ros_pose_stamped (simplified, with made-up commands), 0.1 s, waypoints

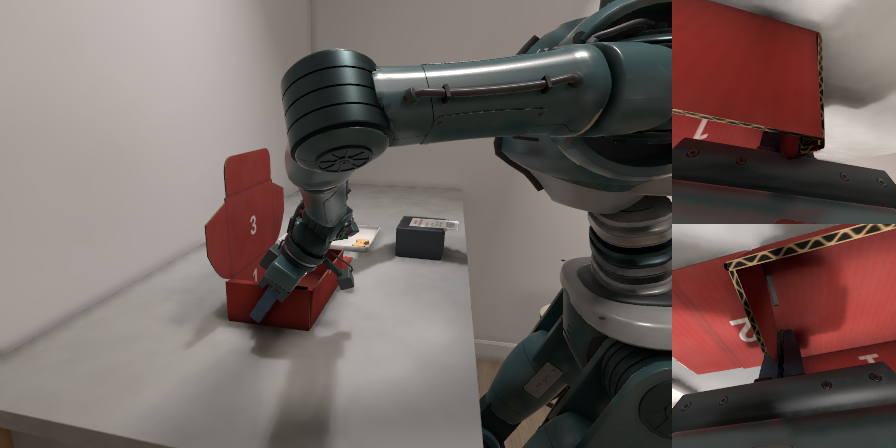R 522 -90 17, 27 1 -96, -2 100 1, 3. L 517 119 25, 56 0 -83, -1 100 0, 9. Base. Camera 223 740 362, 25 -93 -27, -97 -26 0
right_pose: {position: {x: 0.5224, y: -0.0898, z: 0.0170}, orientation: {x: -0.010, y: 0.991, z: 0.006, w: 0.135}}
right_gripper: {position: 0.0032}
left_pose: {position: {x: 0.5171, y: 0.1191, z: 0.0246}, orientation: {x: -0.006, y: 0.956, z: 0.000, w: 0.293}}
left_gripper: {position: 0.0093}
base: {forward: 0.0000, left: 0.0000, turn_left: 0.000}

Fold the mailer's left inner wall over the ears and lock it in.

right_pose: {position: {x: 0.5206, y: -0.0909, z: 0.0060}, orientation: {x: -0.014, y: 0.992, z: 0.006, w: 0.128}}
right_gripper: {position: 0.0202}
left_pose: {position: {x: 0.5178, y: 0.1232, z: -0.0014}, orientation: {x: -0.004, y: 0.954, z: -0.002, w: 0.299}}
left_gripper: {position: 0.0072}
base: {forward: 0.0004, left: 0.0001, turn_left: 0.000}
